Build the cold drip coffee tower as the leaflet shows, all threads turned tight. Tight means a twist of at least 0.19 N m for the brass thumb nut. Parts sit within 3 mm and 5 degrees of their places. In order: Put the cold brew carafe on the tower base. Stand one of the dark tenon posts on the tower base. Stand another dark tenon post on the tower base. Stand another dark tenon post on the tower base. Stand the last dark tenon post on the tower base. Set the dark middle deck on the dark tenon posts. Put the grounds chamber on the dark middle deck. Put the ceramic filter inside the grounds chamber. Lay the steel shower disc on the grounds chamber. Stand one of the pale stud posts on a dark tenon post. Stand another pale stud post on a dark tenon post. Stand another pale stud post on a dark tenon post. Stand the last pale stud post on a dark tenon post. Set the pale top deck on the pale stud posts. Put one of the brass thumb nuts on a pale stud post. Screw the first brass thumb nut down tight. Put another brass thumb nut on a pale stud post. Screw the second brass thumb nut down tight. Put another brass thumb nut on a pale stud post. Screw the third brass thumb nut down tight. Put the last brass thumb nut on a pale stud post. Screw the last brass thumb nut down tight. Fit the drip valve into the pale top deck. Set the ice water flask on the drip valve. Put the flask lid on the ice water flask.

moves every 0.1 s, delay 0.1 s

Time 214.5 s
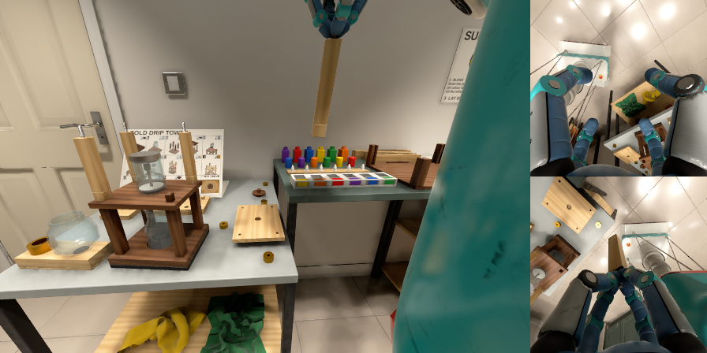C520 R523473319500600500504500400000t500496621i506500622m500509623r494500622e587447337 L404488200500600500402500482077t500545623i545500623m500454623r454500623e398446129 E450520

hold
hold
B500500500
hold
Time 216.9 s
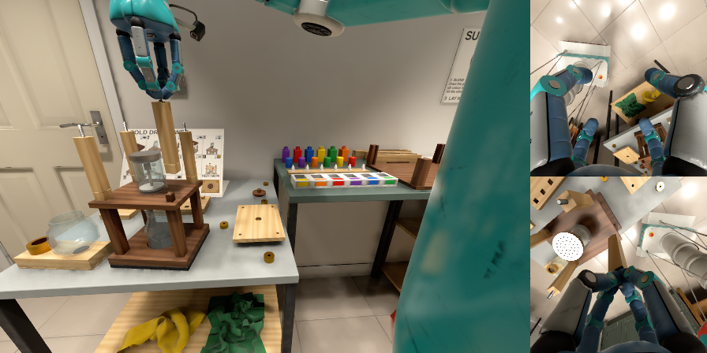C520 R456493328500600500517500401000t500496621i506500622m500509623r494500622e525453344 L404488200500600500402500482077t500545623i545500623m500454623r454500623e398446129 E450520

R497512500
R501507499
hold
hold
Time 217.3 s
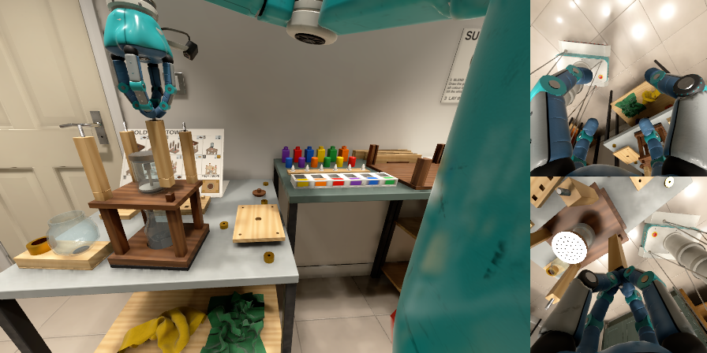C520 R453499328500600500517500401000t500496621i506500622m500509623r494500622e523456344 L404488200500600500402500482077t500545623i545500623m500454623r454500623e398446129 E450520

hold
hold
hold
hold
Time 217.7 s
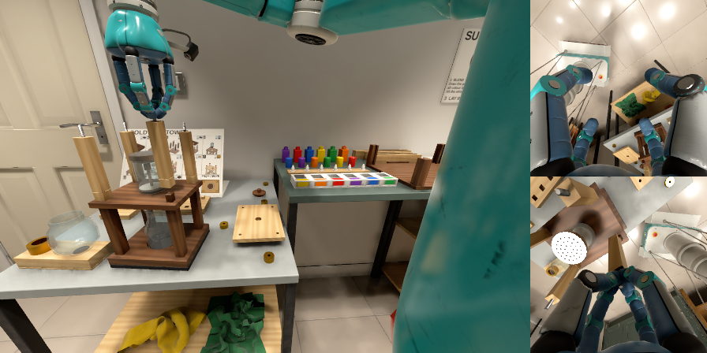C520 R453499328500600500517500401000t500496621i506500622m500509623r494500622e523456344 L404488200500600500402500482077t500545623i545500623m500454623r454500623e398446129 E450520

R501498500
hold
hold
hold
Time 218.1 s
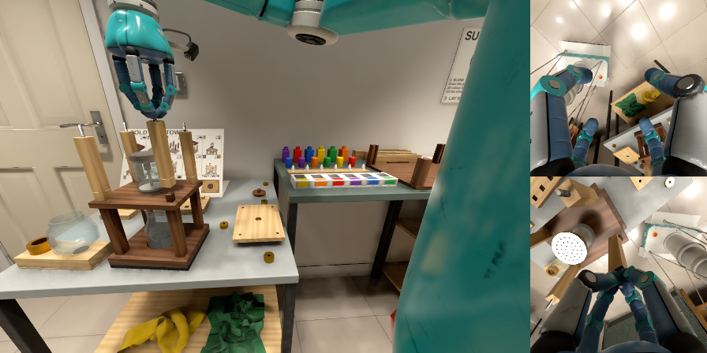C520 R453499328500600500517500401000t500496621i506500622m500509623r494500622e523456344 L404488200500600500402500482077t500545623i545500623m500454623r454500623e398446129 E450520

R501499500499499500500
R502500500498498499500
R502502500497497499500
R501502499496497499500
